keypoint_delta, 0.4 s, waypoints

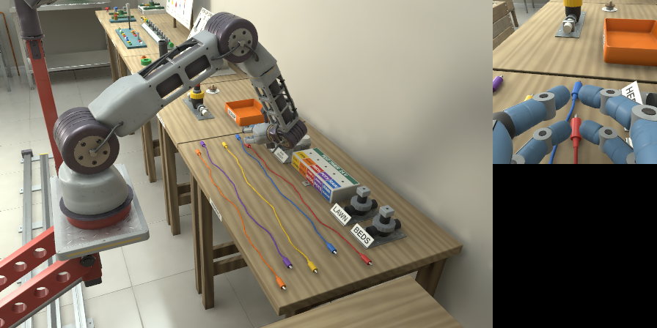R 30 688 1375, -48 40 78, 85 -1 53, 7, tips 18 -11 146, 18 11 146, -18 12 146, -18 -11 146. Base. Camera 1602, 1 51 86, 100 -2 0

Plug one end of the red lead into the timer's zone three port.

R499533497499499500507499504t500499501i500502501m500501501r500498501 B500500500
